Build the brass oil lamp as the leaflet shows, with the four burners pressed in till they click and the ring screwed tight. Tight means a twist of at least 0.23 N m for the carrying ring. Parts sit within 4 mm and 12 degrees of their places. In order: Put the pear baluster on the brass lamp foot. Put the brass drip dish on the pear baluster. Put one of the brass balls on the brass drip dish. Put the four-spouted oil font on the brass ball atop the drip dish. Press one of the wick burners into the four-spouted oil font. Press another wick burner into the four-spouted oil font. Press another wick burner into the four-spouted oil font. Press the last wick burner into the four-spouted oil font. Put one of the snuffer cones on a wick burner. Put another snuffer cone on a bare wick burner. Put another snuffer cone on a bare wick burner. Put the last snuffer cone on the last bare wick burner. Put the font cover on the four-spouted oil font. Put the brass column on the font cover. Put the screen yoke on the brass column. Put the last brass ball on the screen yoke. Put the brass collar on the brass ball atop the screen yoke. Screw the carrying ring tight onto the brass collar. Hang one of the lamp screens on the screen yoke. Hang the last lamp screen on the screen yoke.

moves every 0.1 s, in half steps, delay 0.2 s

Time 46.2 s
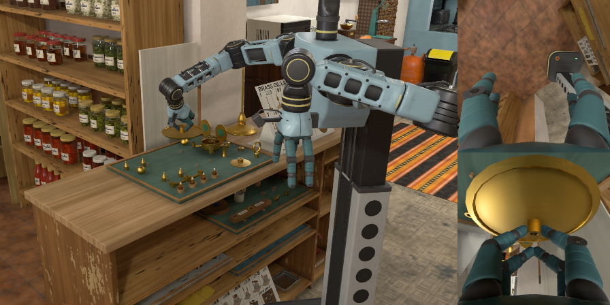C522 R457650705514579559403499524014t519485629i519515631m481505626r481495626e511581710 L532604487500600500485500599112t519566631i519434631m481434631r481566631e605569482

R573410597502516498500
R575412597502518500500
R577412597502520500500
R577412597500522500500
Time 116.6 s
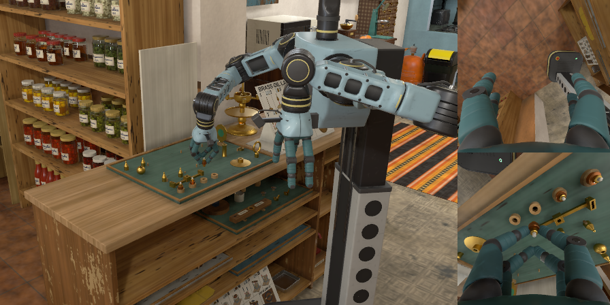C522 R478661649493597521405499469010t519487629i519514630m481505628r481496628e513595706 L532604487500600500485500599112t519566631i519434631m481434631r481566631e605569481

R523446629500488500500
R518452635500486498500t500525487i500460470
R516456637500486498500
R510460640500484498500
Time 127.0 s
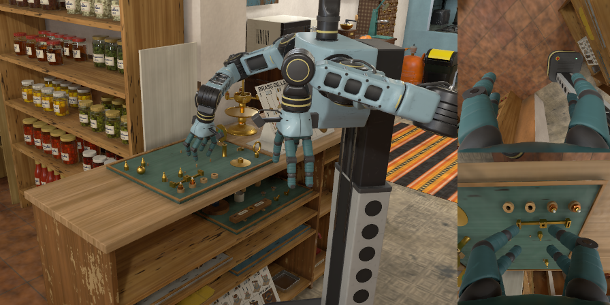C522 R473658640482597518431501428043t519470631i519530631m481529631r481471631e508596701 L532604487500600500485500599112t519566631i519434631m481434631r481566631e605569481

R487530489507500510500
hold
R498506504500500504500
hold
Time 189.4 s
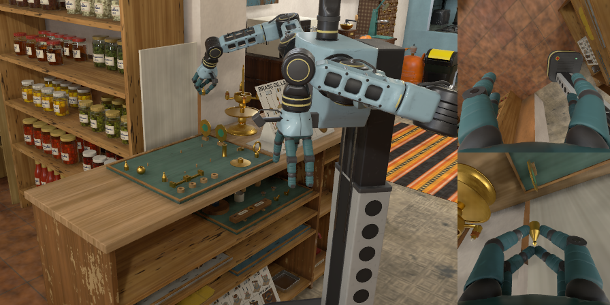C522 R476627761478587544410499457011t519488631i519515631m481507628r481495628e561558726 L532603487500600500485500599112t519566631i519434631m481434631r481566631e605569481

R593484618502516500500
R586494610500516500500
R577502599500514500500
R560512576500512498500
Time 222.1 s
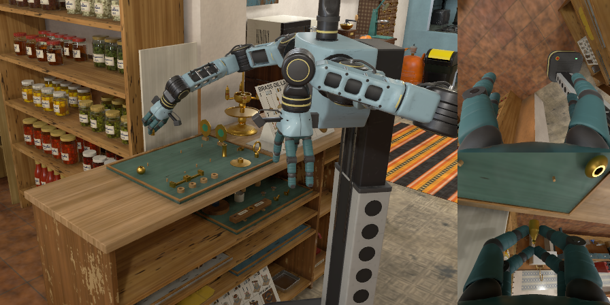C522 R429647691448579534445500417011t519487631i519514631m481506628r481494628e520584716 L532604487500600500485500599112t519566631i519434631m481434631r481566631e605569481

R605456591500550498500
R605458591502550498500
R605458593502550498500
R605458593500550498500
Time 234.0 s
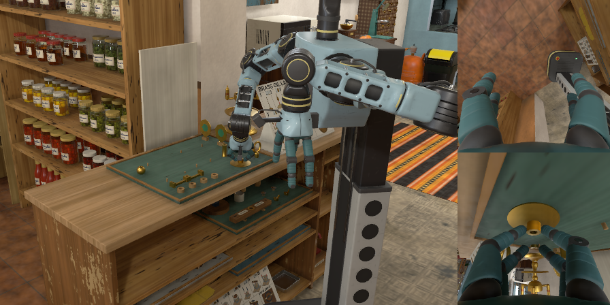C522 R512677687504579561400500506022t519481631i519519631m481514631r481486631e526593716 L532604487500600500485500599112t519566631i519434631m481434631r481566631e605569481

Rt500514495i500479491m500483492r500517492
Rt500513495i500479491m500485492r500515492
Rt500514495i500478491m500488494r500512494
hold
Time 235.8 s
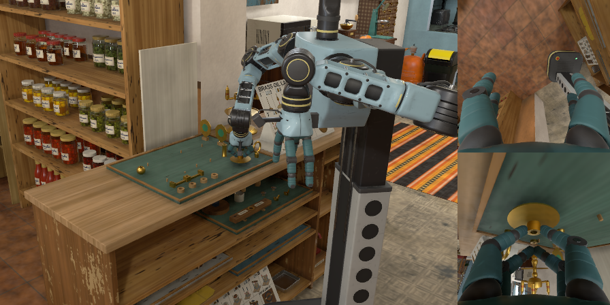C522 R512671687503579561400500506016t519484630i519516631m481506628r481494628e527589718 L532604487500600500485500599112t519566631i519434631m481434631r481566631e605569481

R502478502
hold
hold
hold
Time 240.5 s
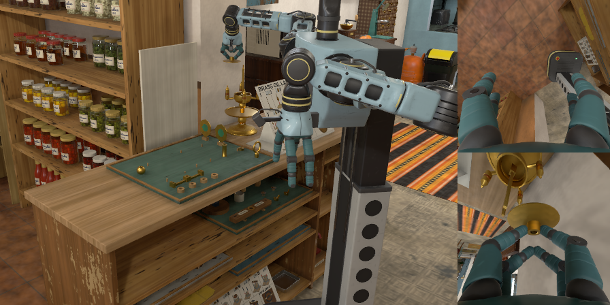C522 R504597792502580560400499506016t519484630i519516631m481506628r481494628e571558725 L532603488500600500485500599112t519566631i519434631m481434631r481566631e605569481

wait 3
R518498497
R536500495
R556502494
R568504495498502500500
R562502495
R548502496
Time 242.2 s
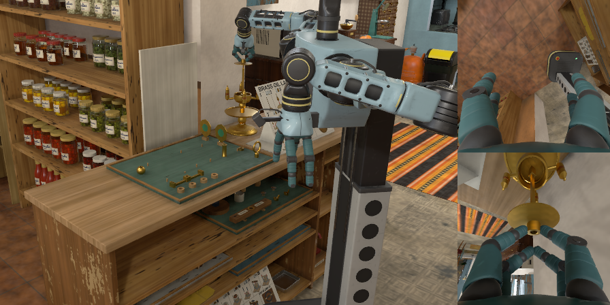C522 R517600791503581559400498507016t519484630i519516631m481506628r481494628e582556721 L532603488500600500485500599112t519566631i519434631m481434631r481566631e605569481

R500540498
R500548498
R500570498
R502592498
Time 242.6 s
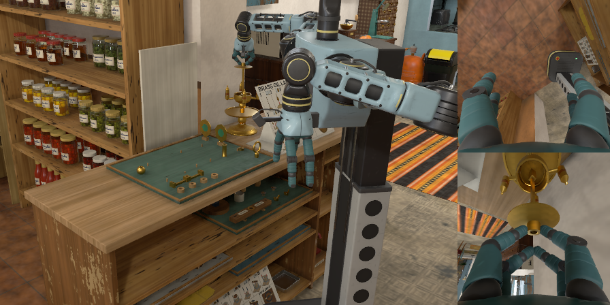C522 R517605791503581559400498507016t519484630i519516631m481506628r481494628e582558721 L532603488500600500485500599112t519566631i519434631m481434631r481566631e605569481

R502610498t499512496i501477489
R502614498i501477489e485520509
R500600498i501477489e485522509
R502578498i501478489
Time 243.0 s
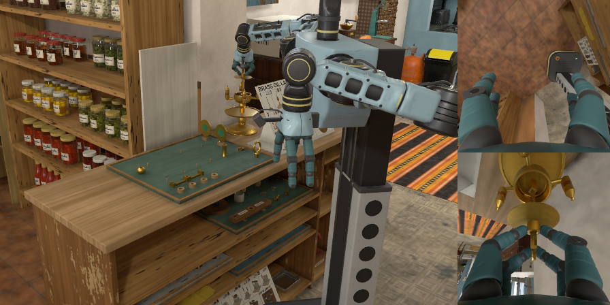C522 R517620791503581559400499507016t518484630i519516631m481506628r481494628e580560722 L532603487500600500485500599112t519566631i519434631m481434631r481566631e605569481

R502552498t500513495i501478489
R502534498i501478489
Ri501478489
Ri501478489
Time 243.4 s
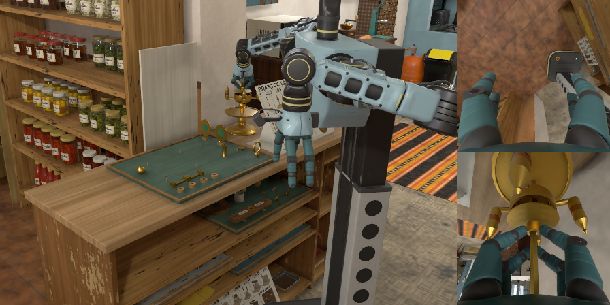C522 R517632791503581559400499507016t518483631i519515631m481506628r481494628e579562723 L532603488500600500485500599112t519566631i519434631m481434631r481566631e605569481

Ri501478489
R500500498i501478489
hold
hold
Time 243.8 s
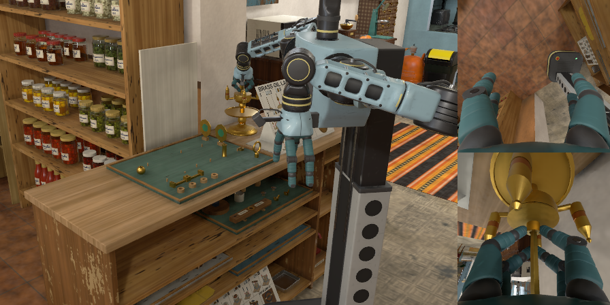C522 R517634791503581559400498507016t518483631i519515631m481506628r481494628e578563723 L532603488500600500485500599112t519566631i519434631m481434631r481566631e605569481

Rt500507498i501489496m500494498r500506498
Rt500499500i500499500m500499500r500499500
R502496498t500498500i500502500m500502500r500498500
Rt500496500i500504500m500504500r500496500
R502496496t500490500i500510500m500514501r500487501
R500494494t500488500i500513500m500519502r500481502
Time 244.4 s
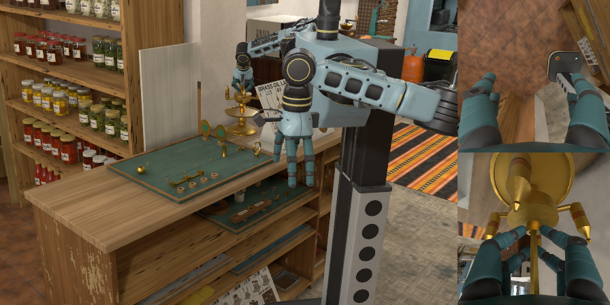C522 R517634791503581559400498507020t518481631i519518631m481507628r481492628e578563723 L532603487500600500485500599112t519566631i519434631m481434631r481566631e605569481

R499482488t500492500i500510500m500517502r500483502
R500470478i500505500m500512502r500489502
R500452466r500494501
R499440456
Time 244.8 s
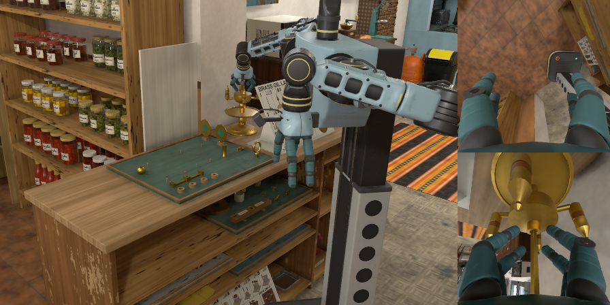C522 R517633790503581559400499507042t518470631i519529631m481523630r481477630e579562723 L532603487500600500485500599112t519566631i519434631m481434631r481566631e605569481

R496430446r500498500
R493430438m500501500
R486450423e523492488
R475480406498500500500
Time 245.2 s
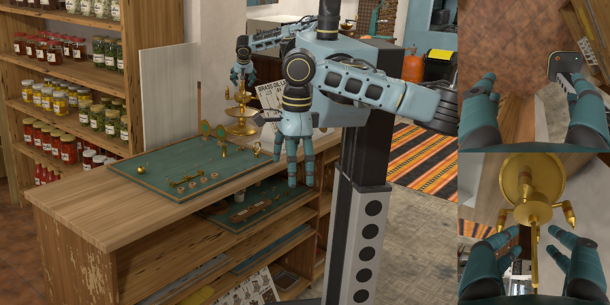C522 R517623783502581559400498507044t518470631i519530631m481529631r481471631e584559720 L532603487500600500485500599112t519566631i519434631m481434631r481566631e605569481

R464518392498498500500
R455546385500494500500
R453568383502490500500
R453580385502488500500
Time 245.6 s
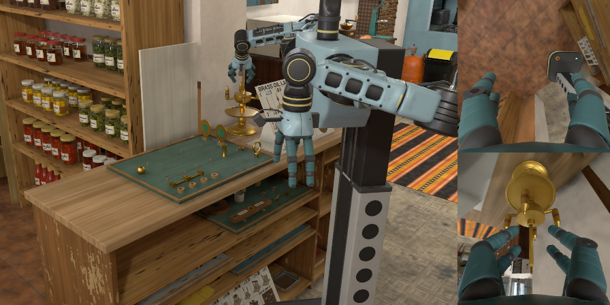C522 R513621768502581559400498506044t518470631i519530631m481530631r481470631e584559720 L532603487500600500485500599112t519566631i519434631m481434631r481566631e605569481

R457584385502486500500e444520524
R461586383502482500500
R467580378504480500500
R473576374504480500500
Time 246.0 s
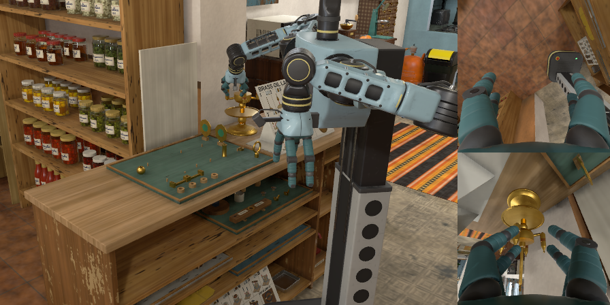C522 R505633750498580561400498499044t518470631i519530631m481530631r481470631e575561724 L532603487500600500485500599112t519566631i519434631m481434631r481566631e605568481

R476568369504480500500
R480564367504480500500
R484564367504480500500
R486566369506480500500
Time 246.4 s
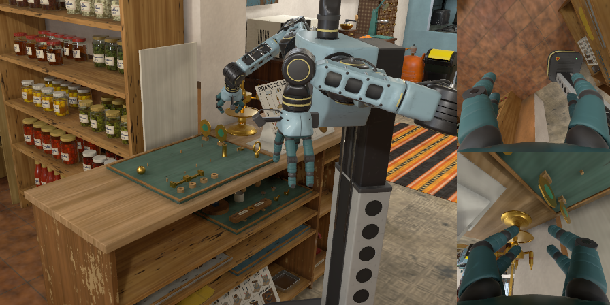C522 R500645729492578563401499488044t518470631i519530631m481530631r481470631e560565727 L532604487500600500485500599112t519566631i519434631m481434631r481566631e605568481

R487570381504482500500
R489572399504482502500
R493564432504486502500
R495552462502490502500
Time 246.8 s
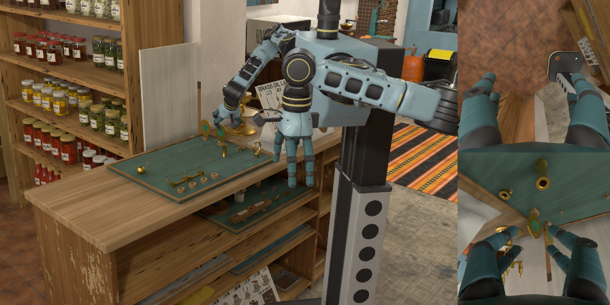C522 R497656709485575564402500478044t518470631i519530631m481530631r481470631e540574726 L532604487500600500485500599112t519566631i519434631m481434631r481566631e605568482

R499532484500494500500
R502518494500496500500
hold
hold
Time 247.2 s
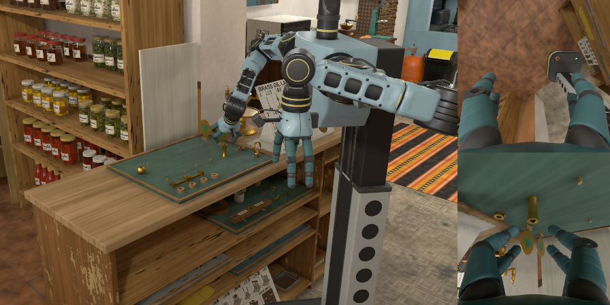C522 R496664703481574565404500473044t518470631i519530631m481530631r481470631e534579723 L532604487500600500485500599112t519566631i519434631m481434631r481566631e605568481

hold
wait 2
R502500504
hold
hold
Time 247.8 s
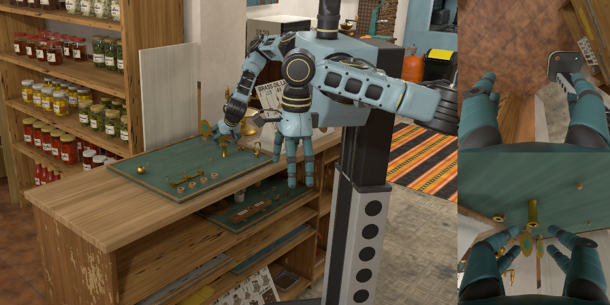C522 R496665702481574564404500472044t518470631i519530631m481530631r481470631e533579723 L532604487500600500485500599112t519566631i519434631m481434631r481566631e605568481

hold
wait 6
R500514504t500505500i500495500m500495500r500505500
R500528506
R501544510t500505500i500495500m500495500r500505500
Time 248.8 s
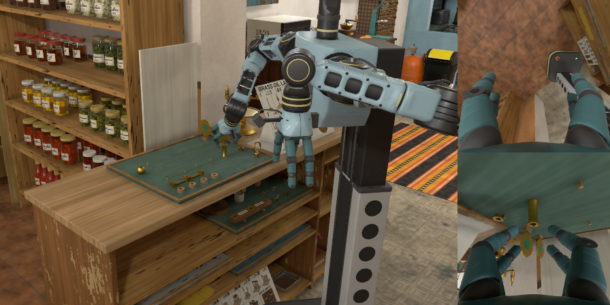C522 R496665703481574564404500472043t518470631i519530631m481530631r481470631e533579723 L532604487500600500485500599112t519566631i519434631m481434631r481566631e605568481

R499548510498500498500t500501500m500498500r500501500
R499542508t500508498i500487496m500487496r500513497
R499530508t500502500i500498500m500498500r500502500
R500516504t500508498i500488497m500487497r500512497
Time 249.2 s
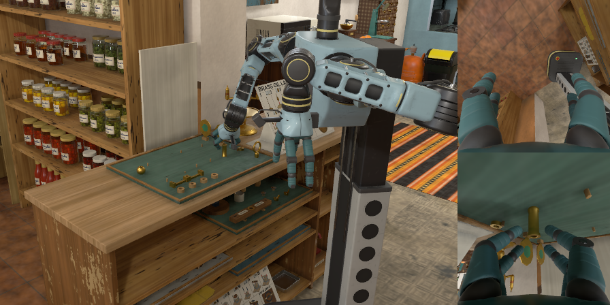C522 R496672704481574564404500472029t518477631i519522631m481522631r481477631e531582722 L532604487500600500485500599112t519566631i519434631m481434631r481566631e605568481

Rt500498501i500504501m500504501r500497501
Rr500496501
Ri500507502
Ri500503501m500503501
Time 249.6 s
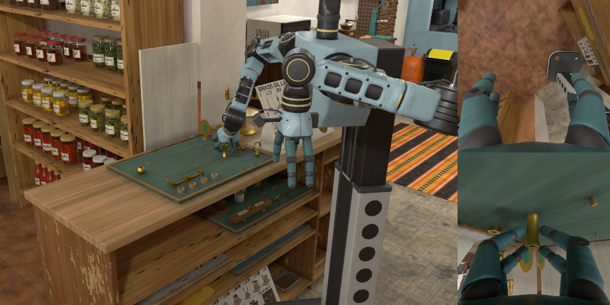C522 R496674705481575564404500472022t518480630i519518630m481518630r481482630e530583721 L532604487500600500485500599112t519566631i519434631m481434631r481566631e605568481

hold
Rt500511500i500489500m500489500r500510500
Rt500503499i500495499m500495499r500504499
Rt500503500i500496500m500496500r500503500
Rm500495500r500504500
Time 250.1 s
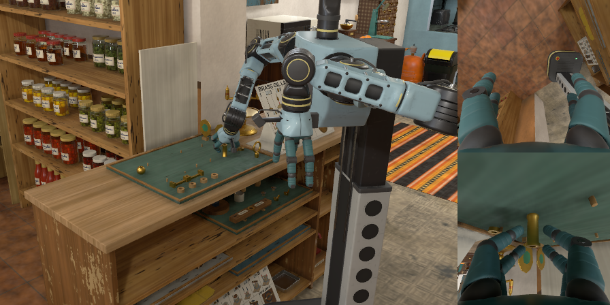C522 R496674705481575564404500472019t518482631i519518631m481518631r481482631e530583721 L532604487500600500485500599112t519566631i519434631m481434631r481566631e605568481

Rt500500501m500496501r500503501
Rt500499500m500496500r500504500
Rt500503499i500496499m500498499r500502499
Rt500508497i500489496m500491496r500508496
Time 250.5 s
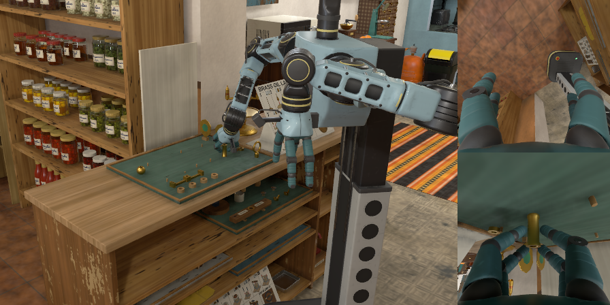C522 R496674705481575564404500472019t518482631i519517631m481514631r481485631e530583721 L532604487500600500485500599112t519566631i519434631m481434631r481566631e605568481

Rt500513495i500481492m500484492r500515493
Rt500513495i500480491m500484492r500516493
Rr500511495
Rm500490495
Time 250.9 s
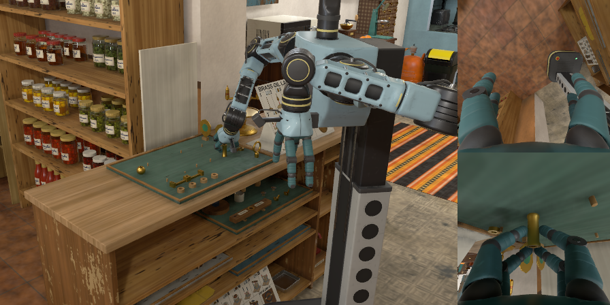C522 R496674705481575564404500472014t518484630i519515631m481505628r481493628e530583721 L532604487500600500485500599112t519566631i519434631m481434631r481566631e605568481

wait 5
R502496500
R502490500
R502482500
R500474502
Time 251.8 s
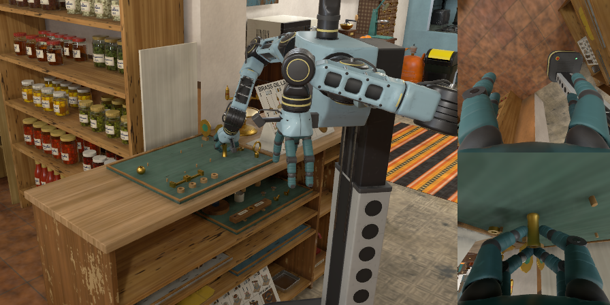C522 R496674705481575564404500472014t518484630i519515631m481505628r481494628e530583721 L532604487500600500485500599112t519566631i519434631m481434631r481566631e605568481

R500466502
R500458500
R502456500
R502460500
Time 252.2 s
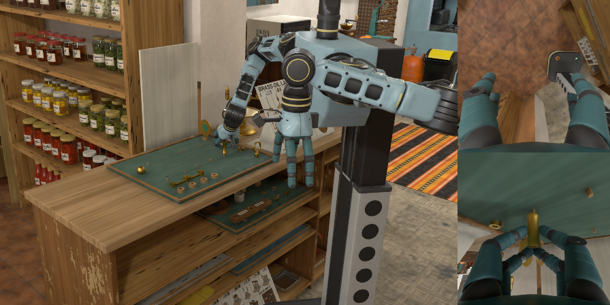C522 R496669705481575564404500472014t518484630i519515631m481505628r481494628e533580723 L532604487500600500485500599112t519566631i519434631m481434631r481566631e605568481

R502468500
R502478502
hold
hold
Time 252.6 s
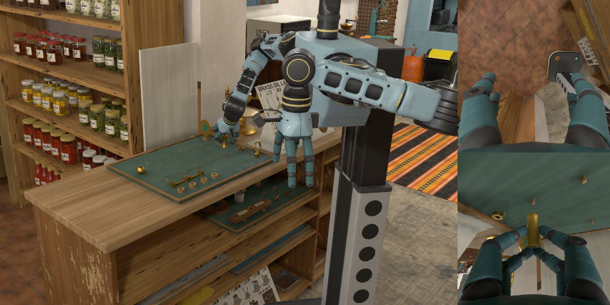C522 R496664705481575564404500472014t518484630i519515631m481505628r481494628e536578724 L532604487500600500485500599112t519566631i519434631m481434631r481566631e605568481

hold
R502498500
hold
R502494500
R500478506500502502500
R499458518500506502500
R499436544500512502500
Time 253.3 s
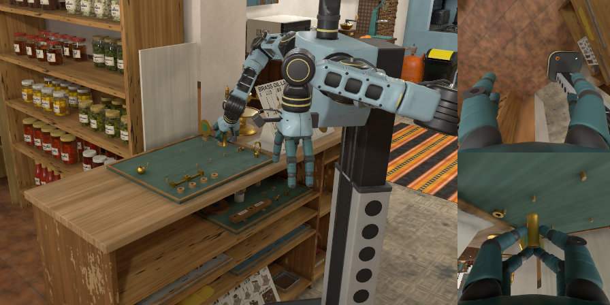C522 R496663705481575564404500472014t518484630i519515631m481505628r481494628e536577724 L532604487500600500485500599112t519566631i519434631m481434631r481566631e605568481

R499420572500518500500e579458516
R501412592500522500500e594458519
R503410602502522500500e601462511
R509406602502522502500e598464503
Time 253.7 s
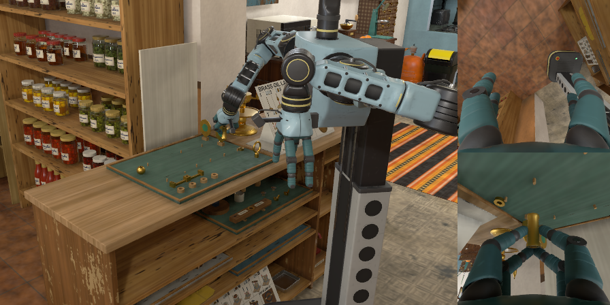C522 R495653712485575565402500478014t518484630i519515631m481505628r481494628e547571727 L532604487500600500485500599112t519566631i519434631m481434631r481566631e605569481

R513404601502520502500e596470497
R519402599502518502500e594474491
R521402599502516500500e585480488
R525402598502512500500e583484484
